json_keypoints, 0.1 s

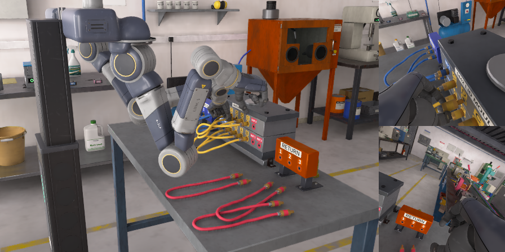R 398 -351 1166, 37 20 -91, 93 -17 34, 20, tips 15 23 125, 15 71 126, 6 43 74, -10 40 66, -21 40 59. L 583 63 992, 47 -3 -88, -6 -100 0, 4, tips 16 -33 124, 16 -59 125, 7 -45 63, -10 -43 56, -22 -42 51. Base. Camera -255 -1199 1445, 44 84 -31, 89 -46 0
{"right": {"points": [353.3, -374.8, 1275.3, 379.4, -347.8, 1159.7, 415.9, -354.4, 1173.1], "thumb": [14.9, 22.5, 124.7], "index": [15.3, 71.0, 125.8], "middle": [6.4, 43.1, 74.1], "ring": [-9.8, 40.3, 66.1], "little": [-21.2, 39.6, 59.2]}, "left": {"points": [527.5, 66.1, 1097.6, 582.7, 50.9, 991.5, 584.2, 74.7, 991.5], "thumb": [15.7, -33.2, 124.1], "index": [15.7, -59.4, 125.3], "middle": [6.5, -44.7, 62.8], "ring": [-10.2, -43.1, 56.1], "little": [-21.8, -41.7, 51.1]}, "base": [0.0, 0.0, 0.000]}

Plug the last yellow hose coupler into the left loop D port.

{"right": {"points": [352.6, -374.8, 1275.5, 378.8, -347.8, 1159.9, 415.4, -354.5, 1173.4], "thumb": [14.3, 23.1, 124.4], "index": [15.0, 71.2, 126.0], "middle": [6.2, 43.0, 73.7], "ring": [-9.9, 40.4, 65.5], "little": [-20.9, 39.6, 59.3]}, "left": {"points": [525.9, 66.4, 1098.0, 581.2, 53.2, 991.9, 582.5, 73.1, 991.9], "thumb": [16.7, -55.6, 115.8], "index": [19.8, -36.6, 115.7], "middle": [6.5, -44.8, 62.9], "ring": [-10.6, -42.6, 55.6], "little": [-21.2, -41.7, 51.0]}, "base": [-0.1, 0.0, 0.000]}
